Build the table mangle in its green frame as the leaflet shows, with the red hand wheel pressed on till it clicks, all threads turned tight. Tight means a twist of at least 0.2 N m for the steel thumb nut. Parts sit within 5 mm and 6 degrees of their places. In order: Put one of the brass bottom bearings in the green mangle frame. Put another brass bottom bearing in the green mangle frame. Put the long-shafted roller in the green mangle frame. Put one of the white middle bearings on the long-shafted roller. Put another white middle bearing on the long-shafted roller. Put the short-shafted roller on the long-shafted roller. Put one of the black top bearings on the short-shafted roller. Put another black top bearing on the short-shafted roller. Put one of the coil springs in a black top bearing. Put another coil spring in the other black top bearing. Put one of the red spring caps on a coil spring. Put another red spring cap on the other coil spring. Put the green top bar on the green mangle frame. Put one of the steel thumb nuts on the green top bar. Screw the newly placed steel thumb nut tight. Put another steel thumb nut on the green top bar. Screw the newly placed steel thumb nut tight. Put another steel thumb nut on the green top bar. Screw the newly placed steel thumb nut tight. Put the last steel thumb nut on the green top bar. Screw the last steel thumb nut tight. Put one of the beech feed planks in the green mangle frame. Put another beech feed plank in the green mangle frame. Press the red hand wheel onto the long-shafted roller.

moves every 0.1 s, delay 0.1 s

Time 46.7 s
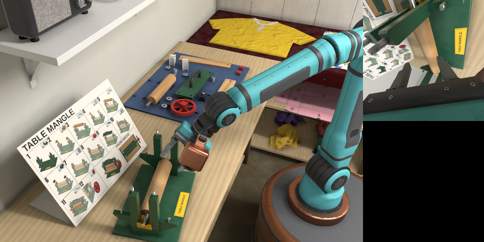C538 R495695455437575482576556468061

R512470569487519490500
R511475572487520490500
R509478573487522489497
R509482575487524489500
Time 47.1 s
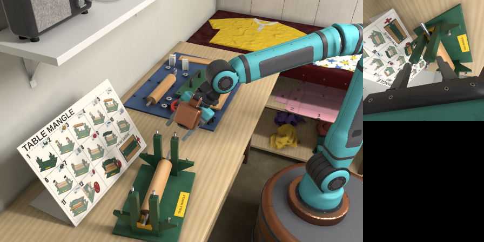C538 R499683483443580483570537439058

R508485576487525488500
R508488577487526488500
R507490577487527488500
R507493577488528488500
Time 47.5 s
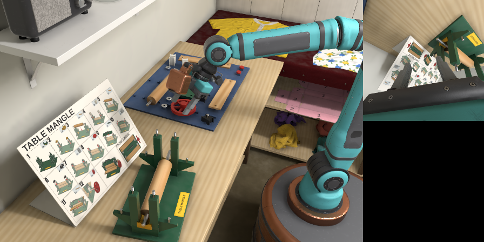C538 R501679506450585485554518418058

R506494577488529488497
R506496577489530487500
R506498578489531487500
R506500578490531487500
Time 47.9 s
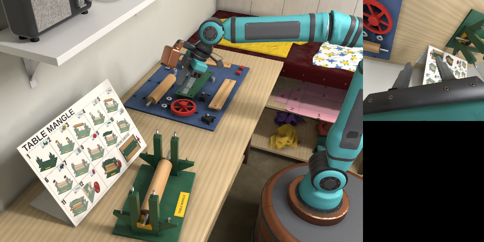C538 R503677533458590487523497403055

R506502578491532488500
R505503578492532488500
R506505578493532489497
R505507578494532489500
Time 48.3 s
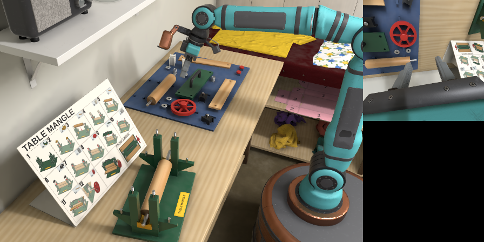C538 R505677560468594490484484403055

R505508578494532489500
R505510577495532489500
R505512577496531489500
R505514577497531490500
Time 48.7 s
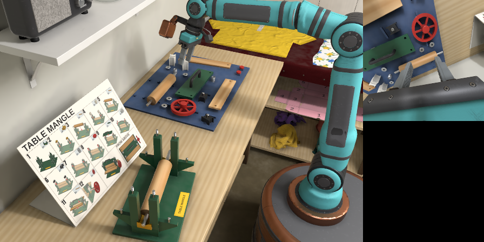C538 R507680588477597493446481418052

R504515577498530490500
R504518576499529491500
R504520575499528491500
R504522574500527492500
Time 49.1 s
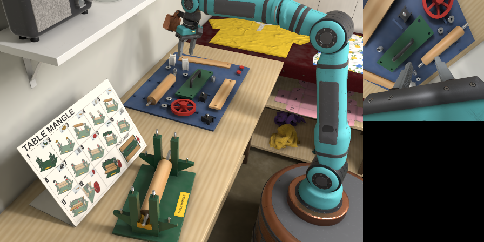C538 R508686615486599496419486443052

R503524574500527492500
R503528572501525493500
R503532569501523493500
R503535562502520494500
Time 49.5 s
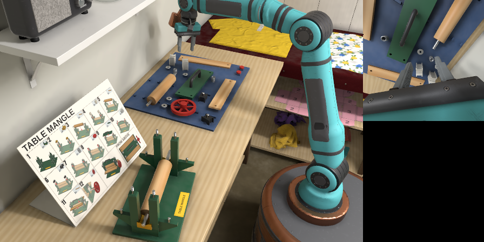C538 R509694641494600498404494472052

R502535552502517495500
R501532536502513497500
R501526520501509498500
R501515508
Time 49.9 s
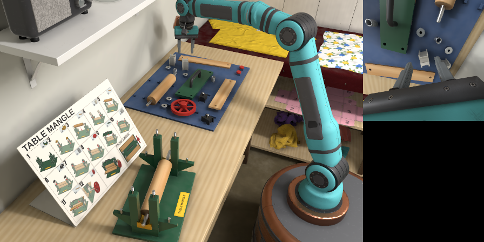C538 R509707658499600499400499492052

R501506502501502499500
hold
hold
R500499499
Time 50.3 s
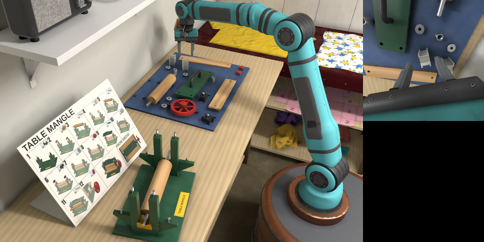C538 R510709659500600500400500495052

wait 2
R500498498
R500498497
hold
R500499498
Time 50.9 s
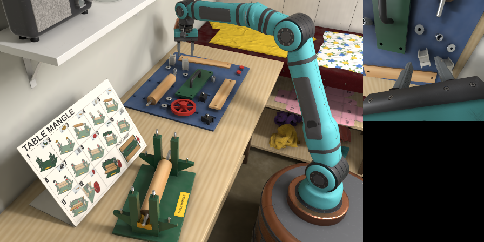C538 R509709659500600500400500495052

hold
hold
hold
R501506499
R501514500
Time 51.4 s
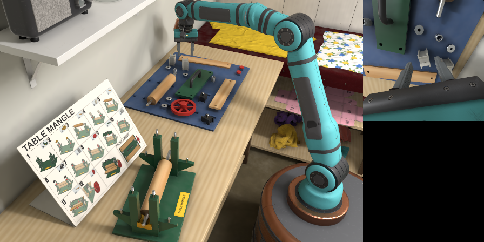C538 R509710659500600500400500495052

R501522500
R501523500
R501520499
R501515499
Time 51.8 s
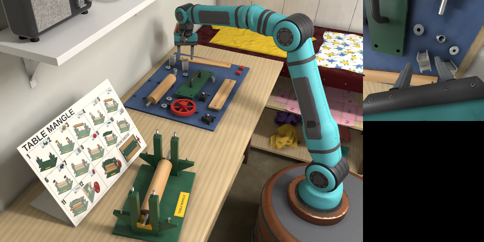C538 R509718659500600500400500495052

R501508499
hold
hold
R500498499500500501466
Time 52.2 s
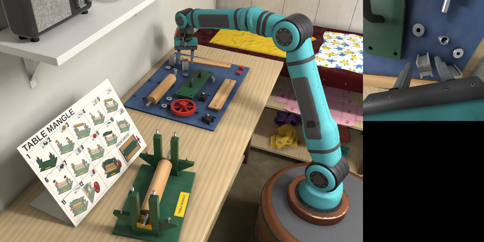C538 R510721659500600500400500495052

hold
hold
hold
hold
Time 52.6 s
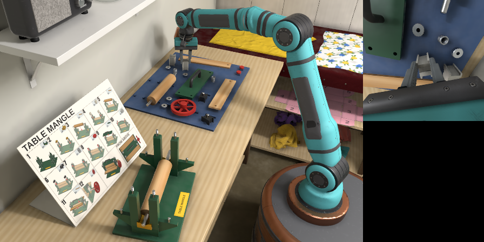C538 R510721659500600500400500495028

hold
R501489498
R501480497
R500474492
R499475484500498500500
R496477470500497500500
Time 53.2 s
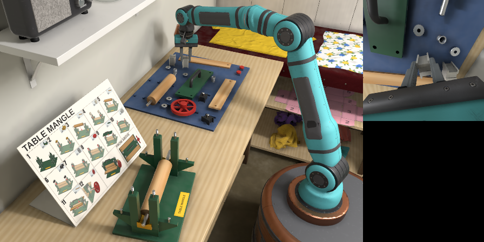C538 R510716658499600500400499495028

R495476456500495500500
R494476444500494500500
R493476438500493500500
R493478436500492500500
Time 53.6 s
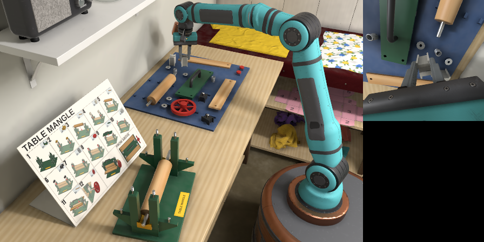C538 R508708645500600500401500490028

R493479436500492500500
R493480436500491500500
R493480435500491500500
R493481435499490500500
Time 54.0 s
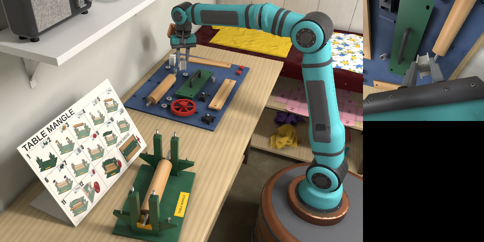C538 R505700620500600501402500478028

R493481434499490500500
R492481435499490500500
R492482435500490500500
R492482435500490500500
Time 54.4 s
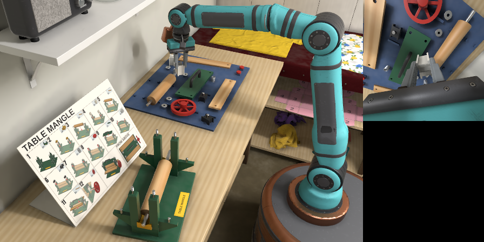C538 R503695600500600500405500468028

R493483435499489500500
R493483435499489500500
R493484435499489500500
R493484435500489500500
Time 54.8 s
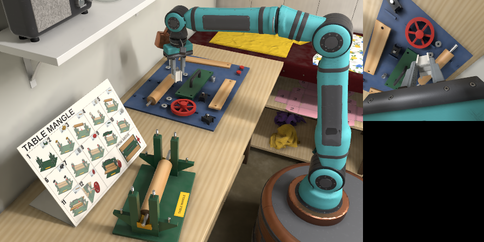C538 R500689577500600500410500455028

R493484434499489501500
R493485435499489501500
R492485435499488500500
R492485435500488500500
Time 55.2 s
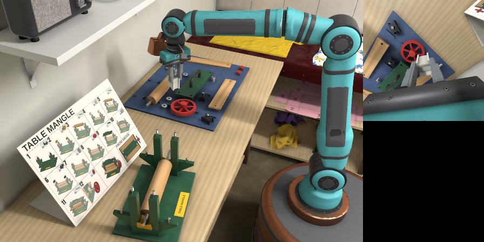C538 R497684553500600500417500444028

R492485435500488500500
R493485435499489500500
R493485435499489500500
R493486435499489500500
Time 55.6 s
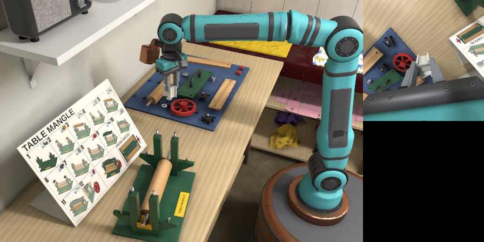C538 R494679530500600501427501432028

R493487435499488500500
R493486435499488501500
R492487435499489500500
R492487435499489500500
